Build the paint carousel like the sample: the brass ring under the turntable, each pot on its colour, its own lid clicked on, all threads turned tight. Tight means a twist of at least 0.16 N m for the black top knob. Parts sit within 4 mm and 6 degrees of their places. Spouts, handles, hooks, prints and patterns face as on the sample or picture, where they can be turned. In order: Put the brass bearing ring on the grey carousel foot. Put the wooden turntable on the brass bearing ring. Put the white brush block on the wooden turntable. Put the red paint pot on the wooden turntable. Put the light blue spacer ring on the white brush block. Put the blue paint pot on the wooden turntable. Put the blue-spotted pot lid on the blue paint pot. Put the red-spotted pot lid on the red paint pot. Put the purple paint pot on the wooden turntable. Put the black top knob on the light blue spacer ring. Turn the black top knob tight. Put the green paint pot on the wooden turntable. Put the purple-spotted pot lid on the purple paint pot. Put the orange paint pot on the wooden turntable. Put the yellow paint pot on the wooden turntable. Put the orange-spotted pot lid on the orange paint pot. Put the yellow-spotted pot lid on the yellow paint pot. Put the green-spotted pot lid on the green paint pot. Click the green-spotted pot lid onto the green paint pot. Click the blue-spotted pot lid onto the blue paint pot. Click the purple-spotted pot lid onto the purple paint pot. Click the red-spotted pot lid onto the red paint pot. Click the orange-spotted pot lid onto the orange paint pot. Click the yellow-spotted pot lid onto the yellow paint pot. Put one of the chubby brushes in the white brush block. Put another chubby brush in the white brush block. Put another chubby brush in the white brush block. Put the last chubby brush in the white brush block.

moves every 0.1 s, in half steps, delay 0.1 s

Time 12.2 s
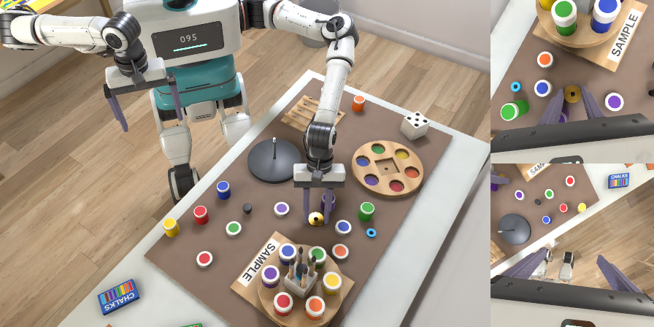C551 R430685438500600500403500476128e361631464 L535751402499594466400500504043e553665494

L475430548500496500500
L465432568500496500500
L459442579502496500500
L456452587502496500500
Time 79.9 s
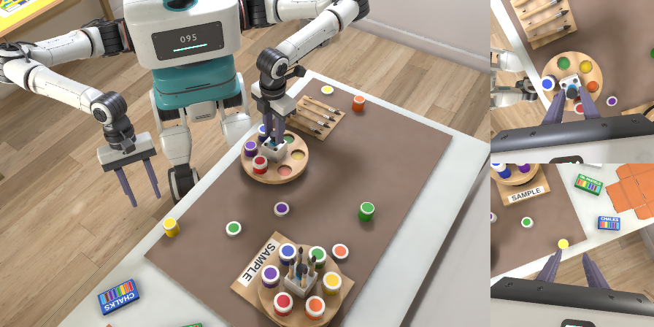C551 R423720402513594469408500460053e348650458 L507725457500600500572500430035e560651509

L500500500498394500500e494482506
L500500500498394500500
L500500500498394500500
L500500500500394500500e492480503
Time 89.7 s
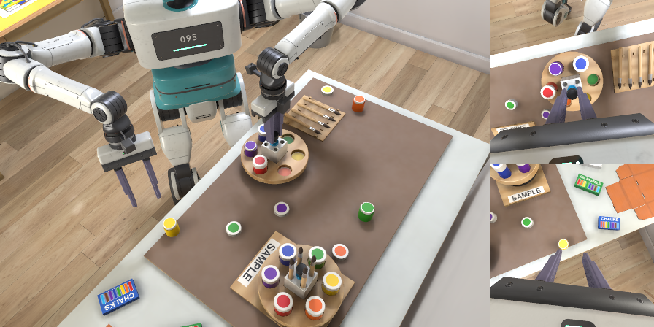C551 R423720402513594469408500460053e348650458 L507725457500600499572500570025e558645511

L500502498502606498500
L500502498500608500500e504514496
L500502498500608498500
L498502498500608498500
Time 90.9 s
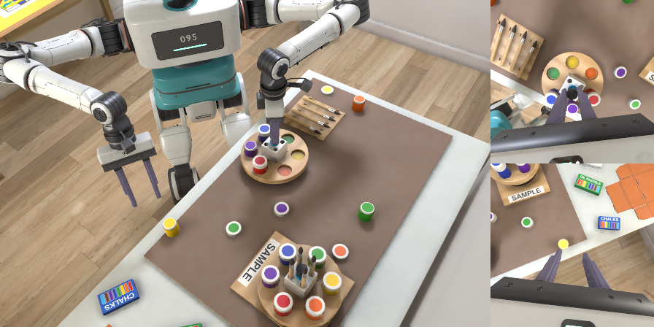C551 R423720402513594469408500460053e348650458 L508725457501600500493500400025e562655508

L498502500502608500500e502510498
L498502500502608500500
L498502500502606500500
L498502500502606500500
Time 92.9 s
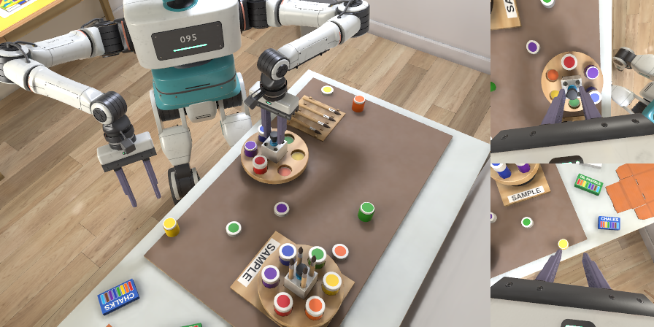C551 R423720402513594469408500460053e348650458 L507726457500600500417500556035e563663507

L500500500498412500500
L500500500500394500500
L500500500500392500500e498488502
L500500500500392500500
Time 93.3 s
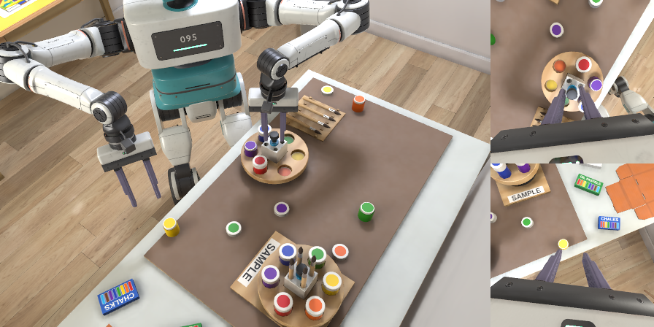C551 R423720402513594469408500460053e348650458 L507726457500600500400500495035e563661507

L500500500500392500500
L500500500500392500500e498484504
L500500500498392500500
L500500500498392500500
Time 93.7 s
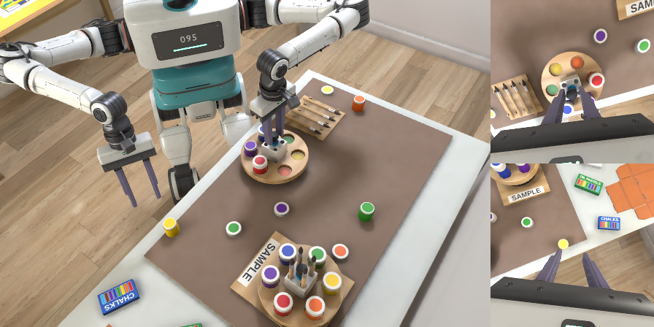C551 R423720402513594469408500460053e348650458 L507726456500600500436500424035e562658508

L500500500500392502500
L500500500500392502500e496484504
L500500500500392500500
L500500500498392500500
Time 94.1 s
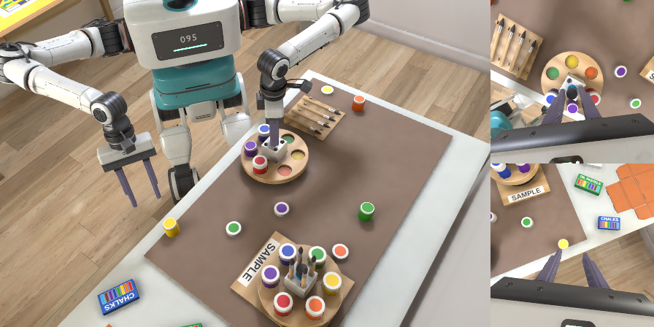C551 R423720402513594469408500460053e348650458 L507726457500600500512500401035e561655508

L500500500498392500500
L500500500500392500500e496482504
L500500500500392500500
L500500500498392500500
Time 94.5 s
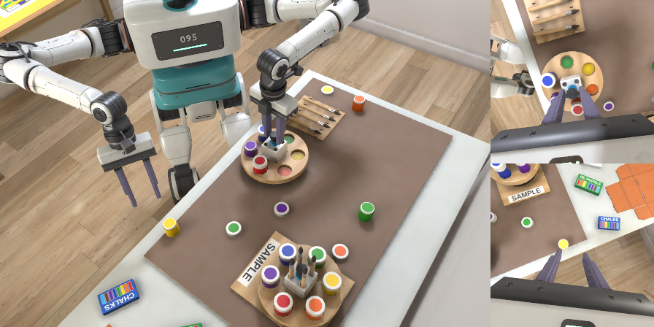C551 R423720402513594469408500460053e348650458 L507726457500600500586500450035e560651509

L500500500498392500500e494484504
L500500500500390500500
L500498500500390500500
L500500500498392500500e494480506
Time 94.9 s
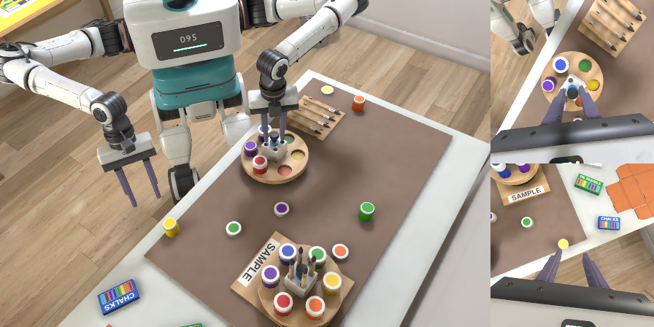C551 R423720402513594469408500460053e348650458 L507726457500600500598500520035e559648510

L500500500498392500500
L500500500500392500500
L500500500500392500500e490478503
L500500500498392500500
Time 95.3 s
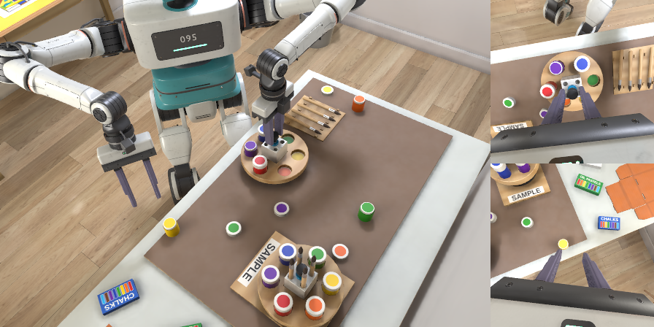C551 R423720402513594469408500460053e348650458 L507726457500600500552500585035e558645510

L500500500498392500500
L500500500500392502500e488478505
L500500500500400500500
L500500500500438500500
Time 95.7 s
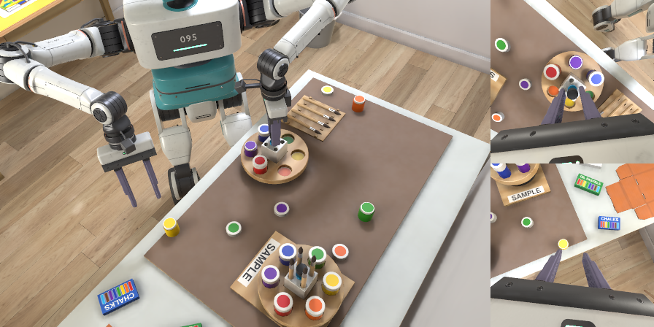C551 R423721402513594469408500460053e348650458 L507726456500600500474500596035e555640511

L500500500500478500500
hold
L500500500500500500465
hold
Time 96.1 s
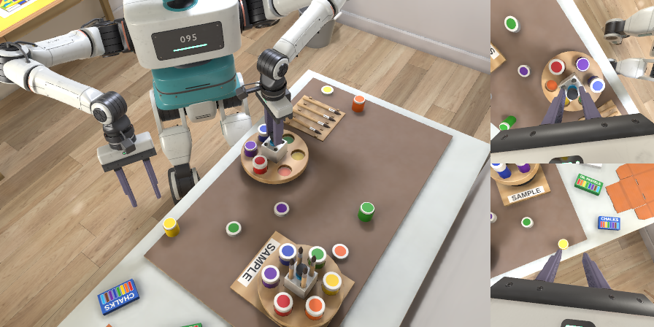C551 R423720402513594469408500460053e348650458 L507726456500600500456500590035e554638512

hold
hold
hold
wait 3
L500500500500546500500
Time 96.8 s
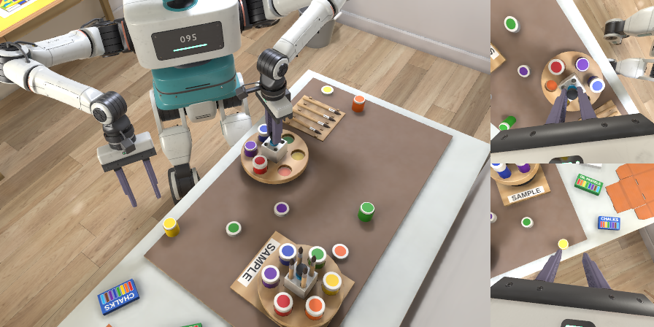C551 R423720402513594469408500460053e348650458 L507726457500600500456500590025e554638512

L500500500500592500500
L500500500500606500500
L500500500500608500500e510518497
L500500498502608500500
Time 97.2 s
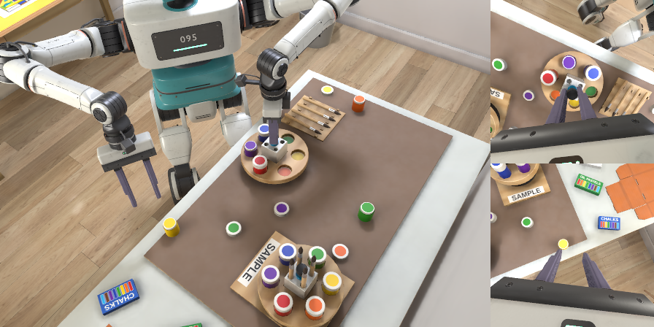C551 R423720402513594469408500460053e348650458 L507726457500600500519500598025e556642511

L500500498502608500500
L500500498500608500500
L500500498500608498500e504514496
L500500498500608498500
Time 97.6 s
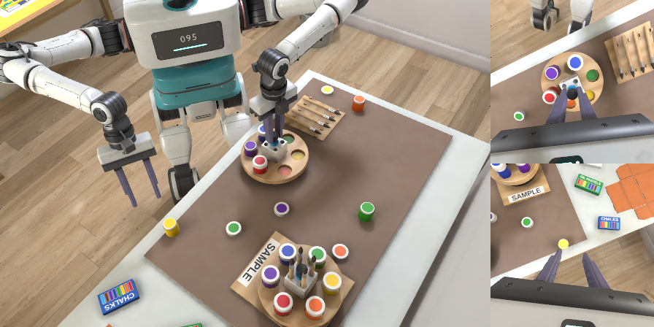C551 R423720402513594469408500460053e348650458 L507726457500600500585500553025e559646510

L500500498500608498500
L500500498500608498500
L500500498500608498500e502512494
L498500498500608498500
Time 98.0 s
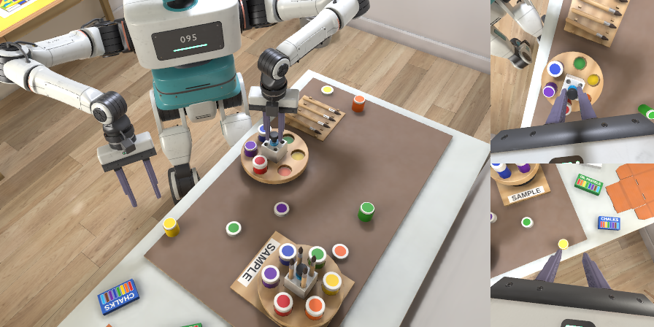C551 R423720402513594469408500460053e348650458 L508726457500600500597500474025e560650510

L498500498500608498500
L498500498500608498500e500510494
L498500498500608498500
L498500498500608500500
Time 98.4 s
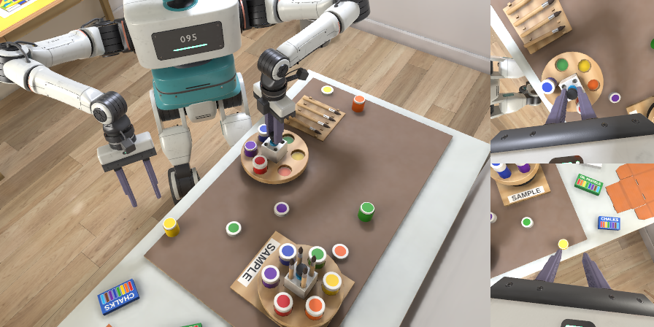C551 R423720402513594469408500460053e348650458 L508726457500600500547500412025e561653509

L498500498500608500500
L498500498500608500500e502508498
L498500498500608500500
L498500500500608500500
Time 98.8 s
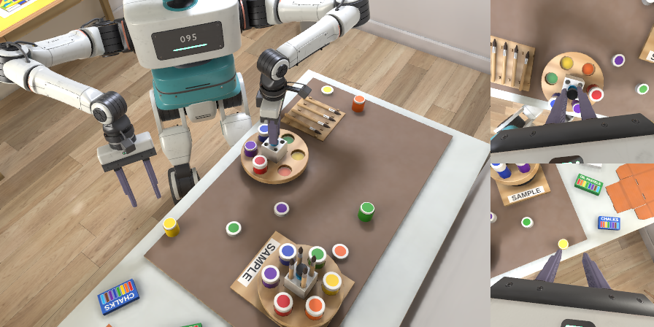C551 R423720402513594469408500460053e348650458 L508726457501600500468500405025e562656508

L498500500500608500500
L498500500502608500500e500510496
L498500500502608500500
L498500500502608500500
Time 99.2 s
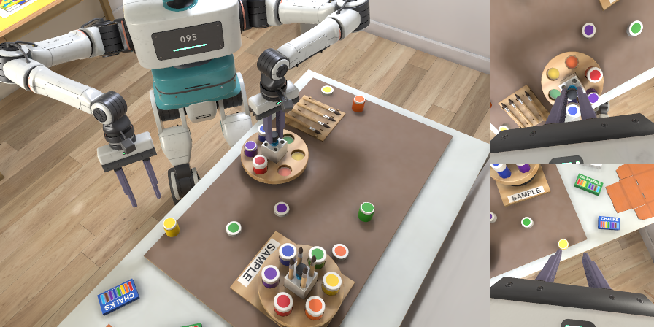C551 R423720402513594469408500460053e348650458 L508726457500600500409500459025e562659508

L498500500500608500500e498506496
L498500500500608498500
L498500500500600498500
L498500500500564500500
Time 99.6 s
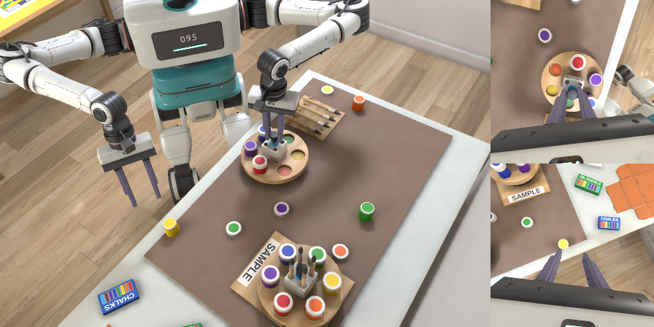C551 R423720402513594469408500460053e348650458 L507726457500600500407500537025e563661507

hold
hold
hold
L500500500500500498510
hold
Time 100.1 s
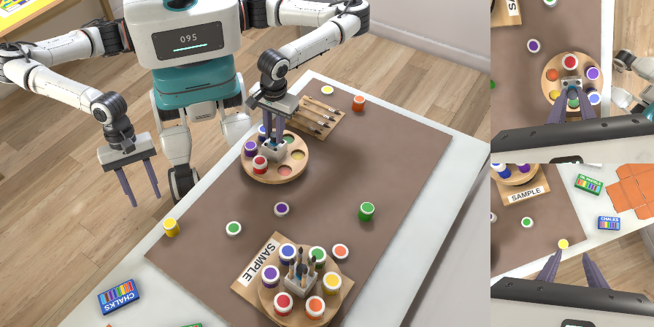C551 R423720402513594469408500460053e348650458 L507726457500600500416500554025e563662507

hold
hold
hold
L500500500
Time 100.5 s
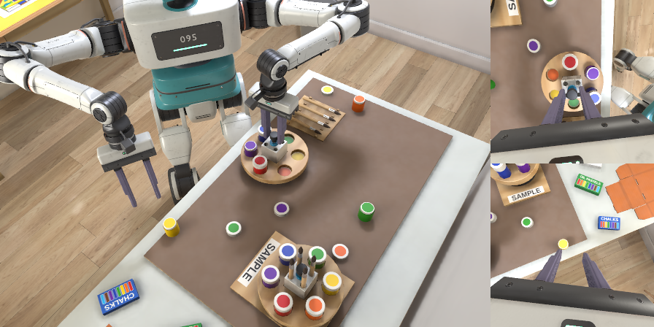C551 R423720402513594469408500460053e348650458 L507726457500600500416500554035e563662507

L500500500500478500500
L500500500500438500500e500488504
L500500500500410500500
L500498500498402500500
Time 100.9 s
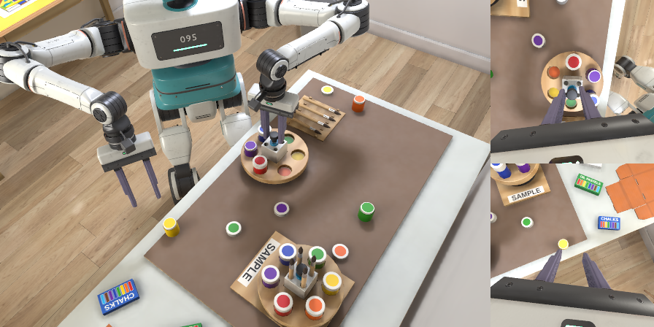C551 R423720402513594469408500460053e348650458 L507726457500600500406500535035e563661507

L500500500498402500500
L500500500500402502500e500488504
L500500500500402502500
L500500500500402500500
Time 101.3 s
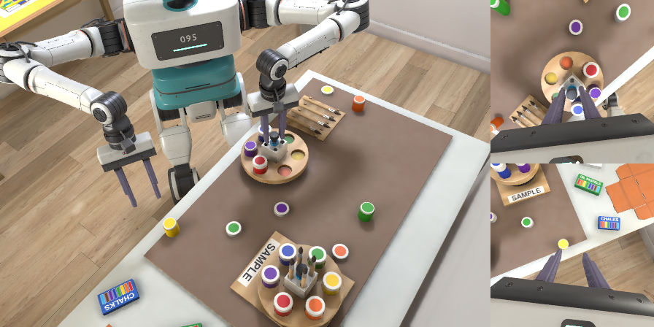C551 R423720402513594469408500460053e348650458 L507726457500600500407500462035e562659507

L500500500498402500500
L500500500498400500500e498488504
L500500500500400500500
L500500500500402500500e498486504
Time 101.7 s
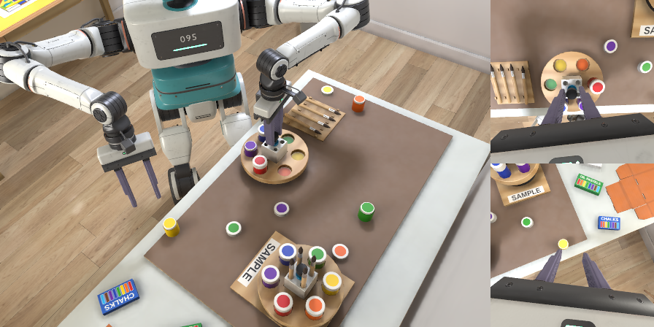C551 R423721402513594469408500460053e348650458 L507726457500600500458500409035e562657508

L500500500500402502500
L500500500498402500500
L500500500498424500500
L500500500500464500500e498490502
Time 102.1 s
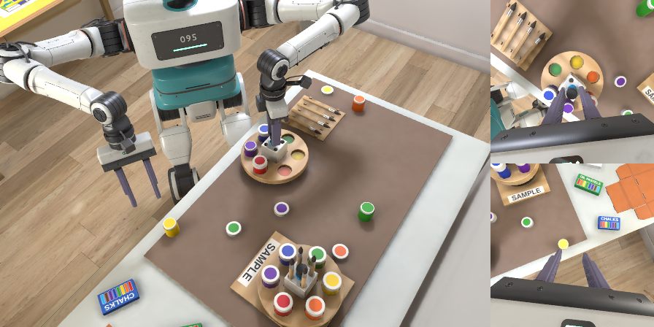C551 R423720402513594469408500460053e348650458 L507726457500600500531500405035e561655508

hold
hold
L498500500500500500465
hold
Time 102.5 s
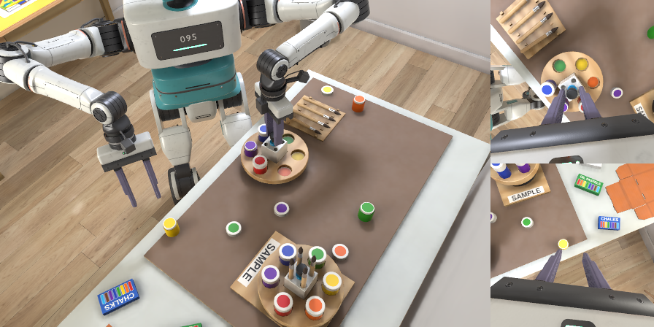C551 R423720402513594469408500460053e348650458 L507726457500600500546500411035e561653509

hold
hold
hold
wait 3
L500500500500544500500
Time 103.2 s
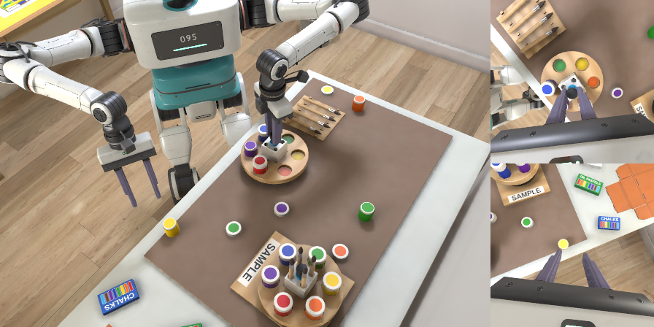C551 R423720402513594469408500460053e348650458 L507726457500600500546500411025e561653508

L500500500500588500500
L500500500500602500500
L502500500502602500500e502510498
L502500498502602500500
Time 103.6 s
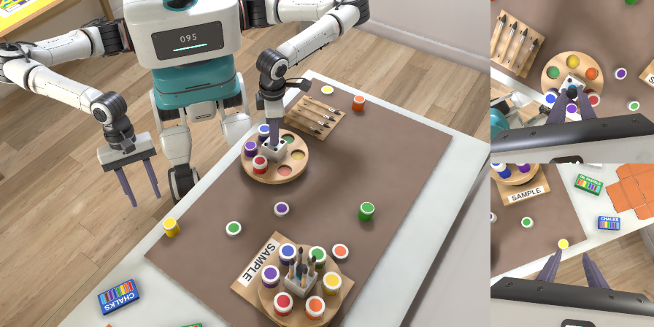C551 R423720402513594469408500460053e348650458 L507726457500600499497499400025e562656508

L500500498500596500500
L500500498500562500500
L500500498500526500500
hold
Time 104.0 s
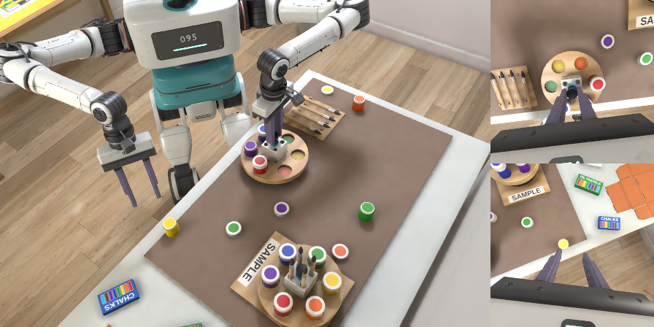C551 R423720402513594469408500460053e348650458 L507726457500600500438500422025e562658508

hold
L500500498498502500513
hold
hold
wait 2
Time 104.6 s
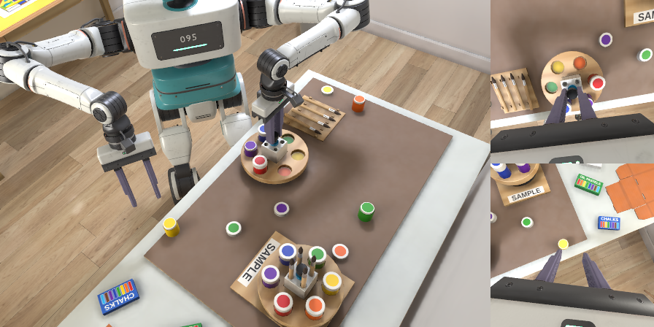C551 R423720402513594469408500460053e348650458 L507726457500600500437500422026e562658508

hold
hold
hold
L500490500
L496476502
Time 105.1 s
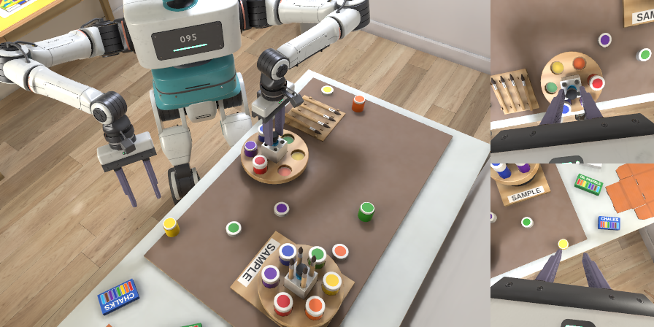C551 R423720402513594469408500460053e348650458 L507726457500600499436500423038e562658508

L482456503e486472495
L466444506502500498507
L451442509
L445448508
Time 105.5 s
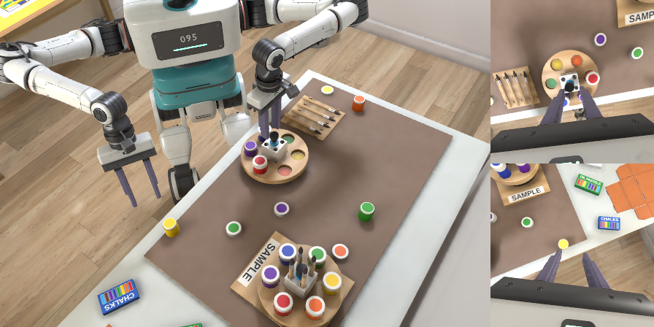C551 R423720402513594469408500460053e348650458 L504717457500600500436500423038e560653507

L449460509
L457474507
L472490504
L484504503
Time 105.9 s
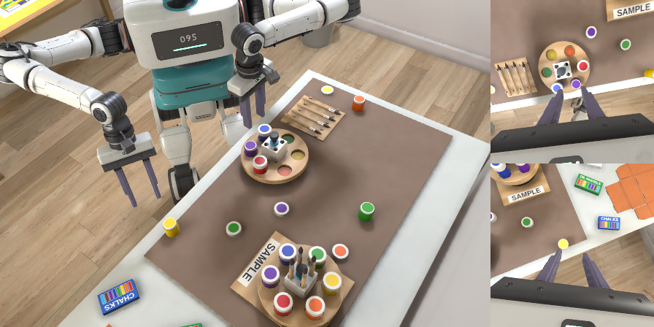C551 R423720402513594469408500460053e348650458 L493708459501600500436501423045e553648502

hold
hold
hold
hold
hold
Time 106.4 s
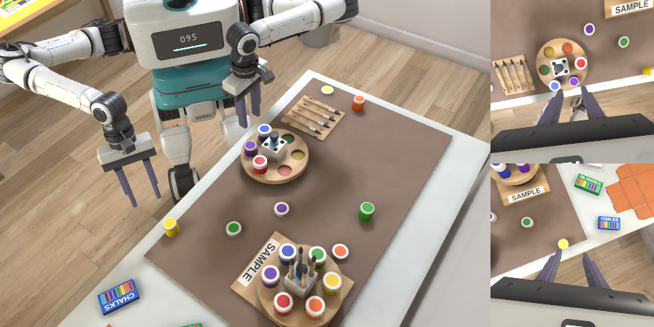C551 R423720402513594469408500460053e348650458 L491709460501600500436501423045e552647501

L513504491500500500509
L527510482498502500500
L548518467498504498500
L567522456496506496500e517516511
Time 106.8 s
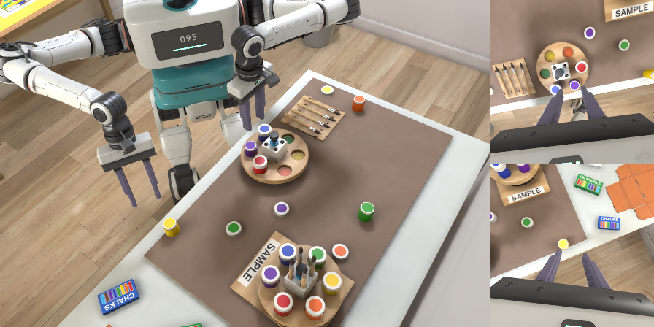C551 R423720402513594469408500460053e348650458 L495710457501600499435500424052e553649502

L578526449496506496500e519518513
L580526447496506496500e517522509
L582528445496506496500e516522507
L582528445496506496500
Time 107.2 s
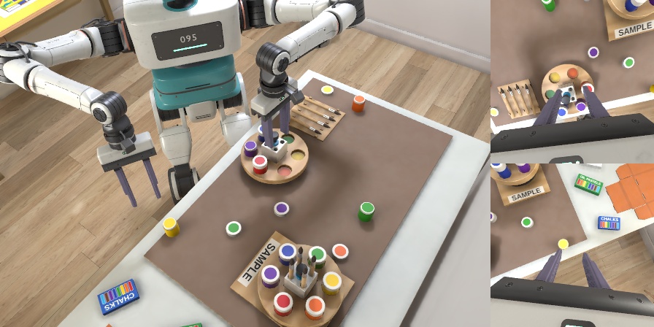C551 R423720402513594469408500460053e348650458 L511716445503600497432500427054e557653504

L582526445494506496500
L582526445494508496500
L582526445496508496500
L580528445496506496500
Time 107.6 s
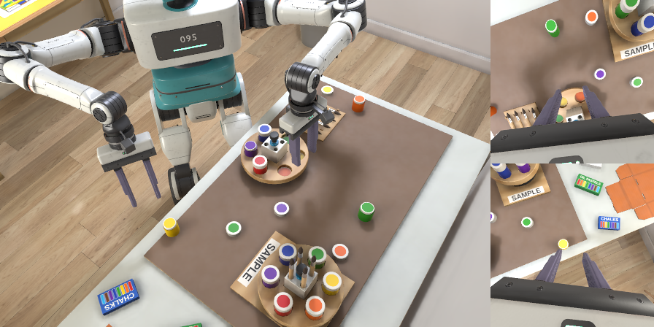C551 R423720402513594469408500460053e348650458 L530722433506600494428500430054e560658504

L580528443494506496500
L580526445494506496500
L580526445494506496500
L580528443494506496500
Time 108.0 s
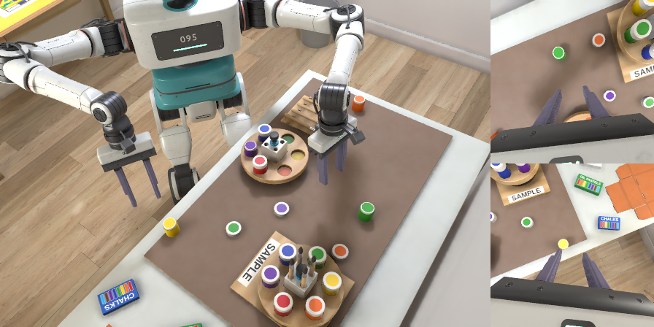C551 R423720402513594469408500460053e348650458 L548728421508599491425500434054e559663501

L578530445494506496500
L574530447494506496500
L561530454494506498500
L546530465496506498500
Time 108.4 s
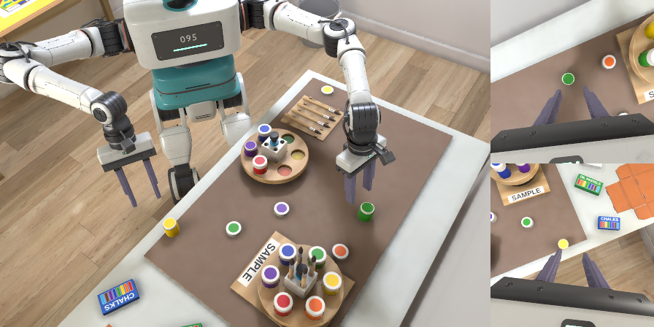C551 R423720402513594469408500460053e348650458 L565735410509599488422500437054e553668494

L526526478
L509520487
L500510494
L500504498498500498500
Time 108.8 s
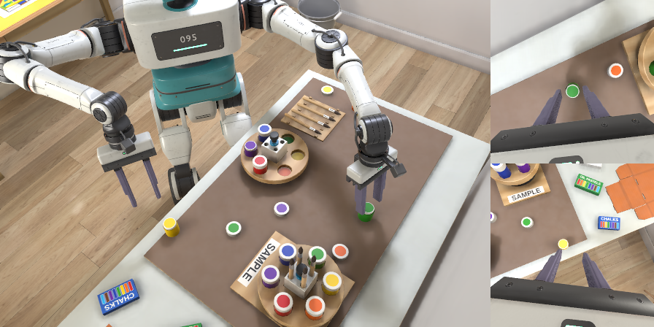C551 R423720402513594469408500460053e348650458 L570740406510599487421500439054e548673488

hold
hold
hold
L498524500
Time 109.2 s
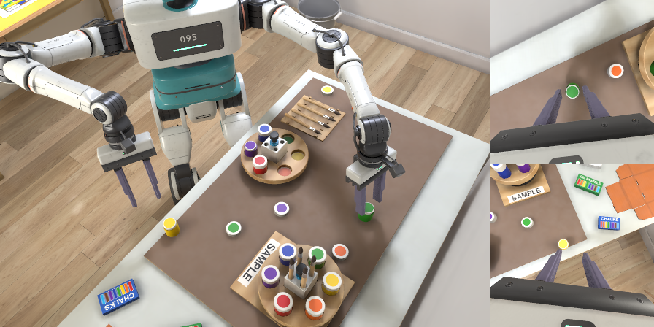C551 R423720402513594469408500460053e348650458 L570740406511598486421500439054e548673489

L500546500
L500542500
L500524498
hold
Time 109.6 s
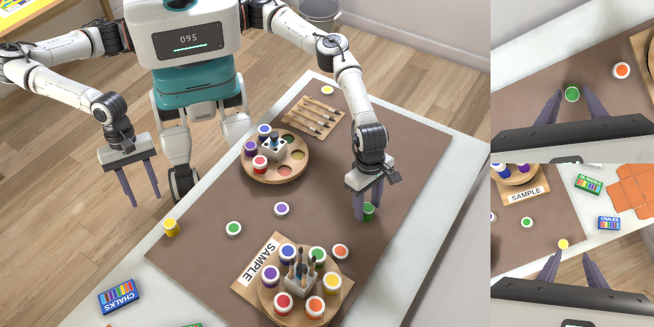C551 R423720402513594469408500460053e348650458 L570748406511598486421500439054e548676489

L500504500
L500500500500500500460
L500500500500500500460
L500500500500500500460
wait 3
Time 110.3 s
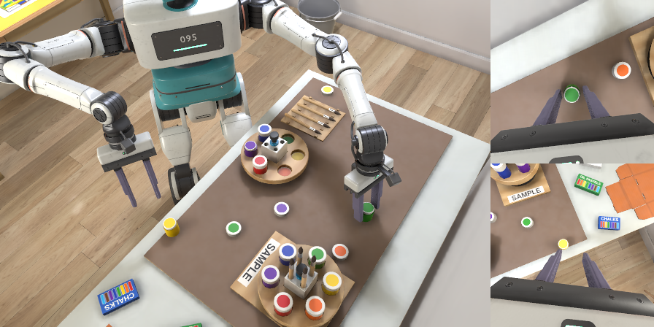C551 R423720402513594469408500460053e348650458 L570749406511598486421500439054e548677489

hold
L500500500500500500460
L500500500500500500490
L500500500500500500490
L500498500500500500490
L498484504
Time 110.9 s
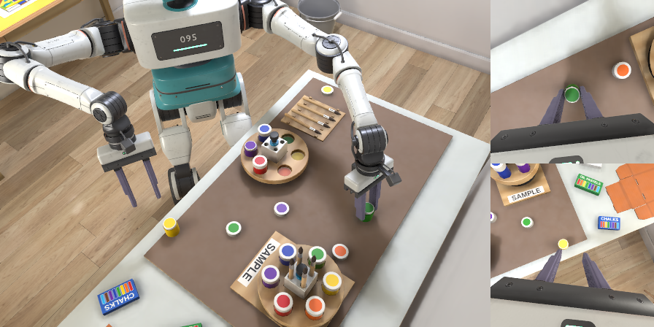C551 R423720402513594469408500460053e348650458 L570749406511598486421500439038e548677489

L497470510
L492466534500504500500
L486470557500506502500e564466568
L481474577500506502500
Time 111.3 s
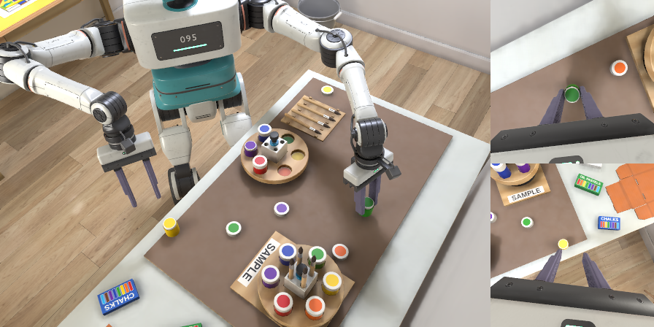C551 R423720402513594469408500460053e348650458 L569744409511598486420500440038e553674493

L472478590502506502500
L466482596502508502500
L461484598502510502500
L454484595502510500500
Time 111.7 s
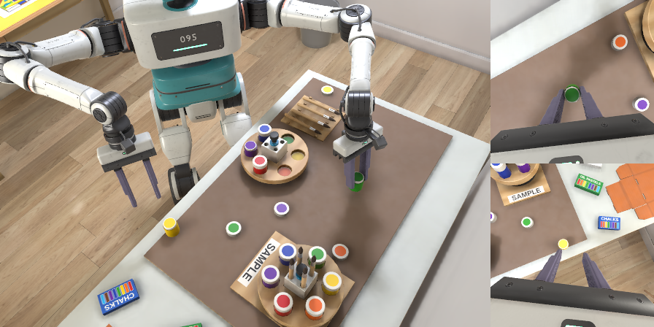C551 R423720402513594469408500460053e348650458 L564739428510598485417500444038e567668512

L446484591502508500500
L438486584502508502500
L431486578502508502500e513496547
L423486571502508502500e506492530
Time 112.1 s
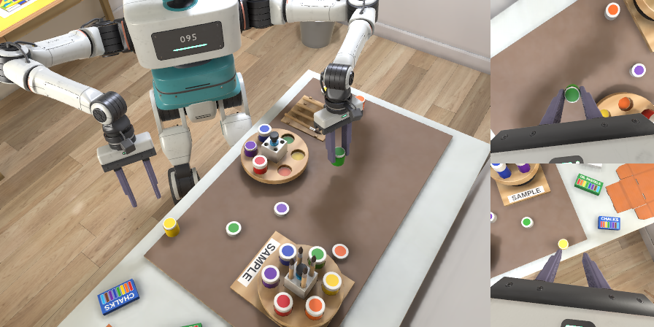C551 R423720402513594469408500460053e348650458 L552735447509598484413500450038e574668528

L415486564502510500500e503492516
L412488558502510500500e498490500
L410490552502508502500
L417496545502508502500
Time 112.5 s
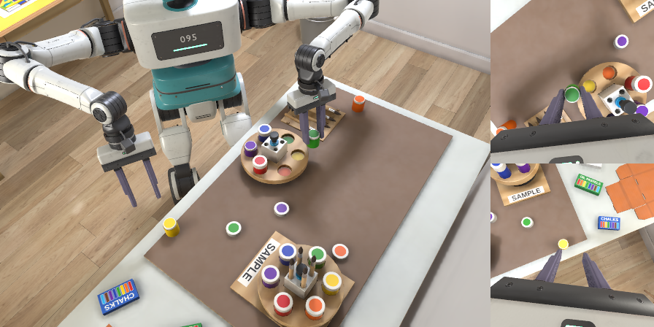C551 R423720402513594469408500460053e348650458 L535732462508598483410500456038e575667532

L429504537
L448512525502504502500
L473518512
L492518503
